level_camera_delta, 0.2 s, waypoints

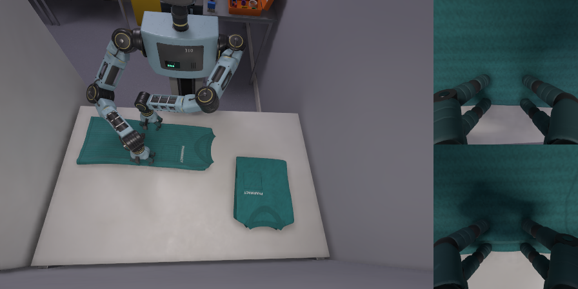R -278 1036 395, 0 100 0, 100 0 -6, 41, tips 19 -29 131, 19 28 131, -19 28 131, -19 -28 131. L -266 1037 598, 0 100 0, -100 0 6, 41, tips 19 29 131, 19 -28 131, -19 -28 131, -19 28 131. Base. Camera 1056, 8 90 43, 100 -9 0

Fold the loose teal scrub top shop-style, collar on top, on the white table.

R500502500500500500495t500505500i500495500m500495500r500505500 L500501500500500500494t500495500i500505500m500505500r500495500 B500500500
